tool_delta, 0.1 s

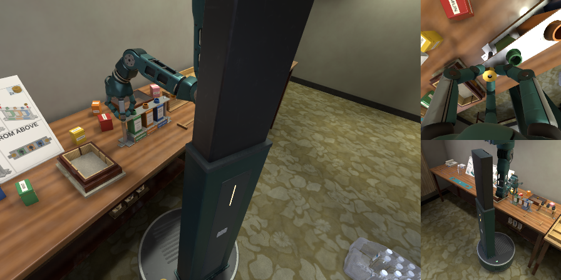R -284 496 752, -1 100 0, 99 1 -16, 23, tips 0 -22 152, 16 9 151, -17 10 152. Base. Camera 634, 7 61 79, 99 -12 0

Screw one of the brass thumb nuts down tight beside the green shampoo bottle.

R500500499500500477503t500498500i502501500m499501500 B500500500
